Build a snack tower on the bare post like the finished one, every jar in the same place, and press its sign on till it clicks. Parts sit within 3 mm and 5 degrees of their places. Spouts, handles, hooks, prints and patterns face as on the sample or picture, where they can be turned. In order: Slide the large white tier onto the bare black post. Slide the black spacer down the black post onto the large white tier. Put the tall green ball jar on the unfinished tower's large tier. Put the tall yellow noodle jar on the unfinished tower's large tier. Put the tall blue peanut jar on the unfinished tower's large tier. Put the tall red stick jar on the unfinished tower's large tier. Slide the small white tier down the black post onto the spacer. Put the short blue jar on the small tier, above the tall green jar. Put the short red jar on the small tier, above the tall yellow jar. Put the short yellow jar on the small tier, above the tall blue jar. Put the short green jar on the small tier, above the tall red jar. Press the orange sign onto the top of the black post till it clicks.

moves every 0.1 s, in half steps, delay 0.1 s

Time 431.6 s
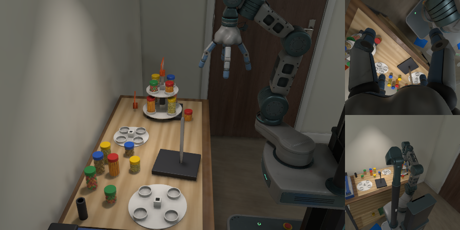C531 R554617540500600500491500400160t500407658i593500658m500593658r407500658e615589532

hold
R500494500
R500482500e500482500
R500466500e500464500
R500452500e497454500
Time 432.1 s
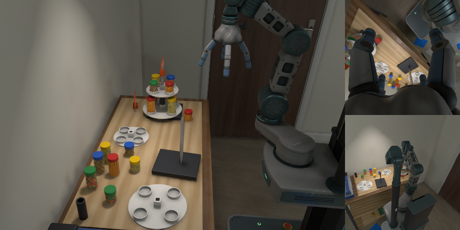C531 R554614540500600500491500400160t500407658i593500658m500593658r407500658e615587532

R500446500e494456499
R500452500e497456500
R500458500e500456500
R500462500e503456500
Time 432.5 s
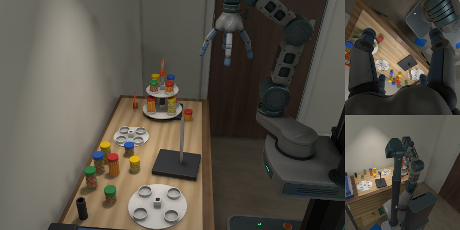C531 R554603540500600500491500400160t500407658i593500658m500593658r407500658e614578532

R500472500e508460501
hold
hold
hold
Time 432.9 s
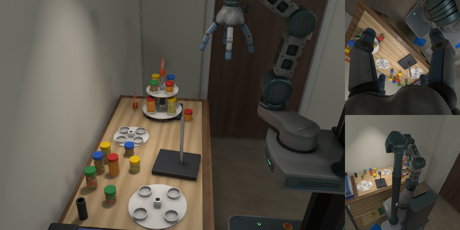C531 R554599540500600500491500400160t500407658i593500658m500593658r407500658e616570532

hold
hold
B502500497
B511500486
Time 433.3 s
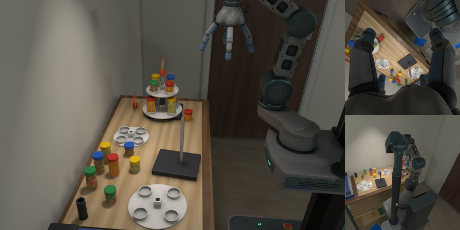C531 R554599540500600500491500400160t500407658i593500658m500593658r407500658e616571532

B525499468
B537498452
R495502504 B541498449
B535499457
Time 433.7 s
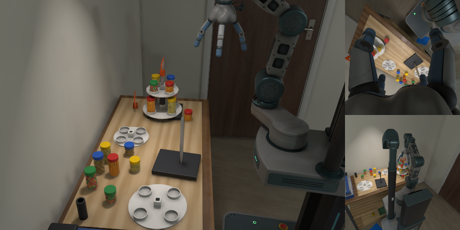C531 R547599550500600500481500402160t500407658i593500658m500593658r407500658e609571535

B522499473
hold
R505498496
hold
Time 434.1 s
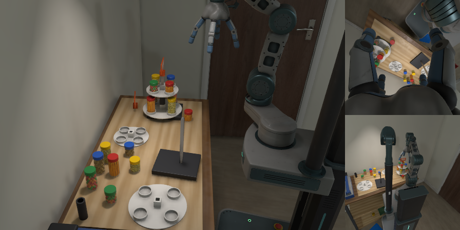C531 R544599558500600500474500403160t500407658i593500658m500593658r407500658e603571539

R497500500
hold
hold
R494508495t500503500i497500500m500497500r503500500
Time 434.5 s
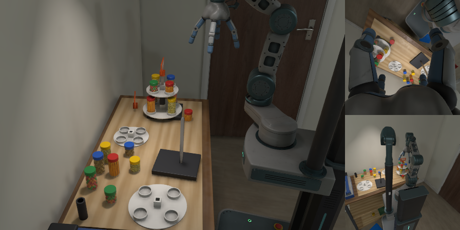C531 R543599557500600500474500403160t500407658i593500658m500593658r407500658e603571539

R486518491500500503500t500512500i488500500m500488500r512500500
R471532481501500504500
R458546474500500507500t500511500i489500500m500489500r511500500
R444562464500498510500t500511499i490500499m500490499r510500499
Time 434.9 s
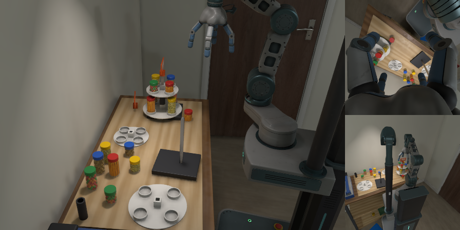C531 R539604554498600500474500403145t500418658i583500658m500583658r417500658e603571539

R436572458501498512500t500511500i489500500m500489500r511500500
R433576453501498512500t500511500i489500500m500489500r511500500
R429576451500498510500t500512500i489500500m500489500r511500500
R429576451500500510500t500512500i489500500m500489500r511500500e470502490
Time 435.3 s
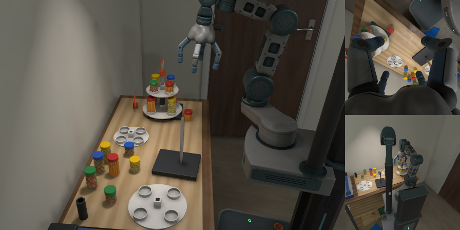C531 R525619545491600501476499403120t500431658i570500658m500570658r430500658e602571539

R429576448501500512500t500511500i489500500m500489500r511500500
R430574445501498512500t500512500i489500500m500489500r511500500
R432574446501498512500t500512500i489500500m500489500r511500500
R431572444500498510500t500512500i488500500m500488500r512500500
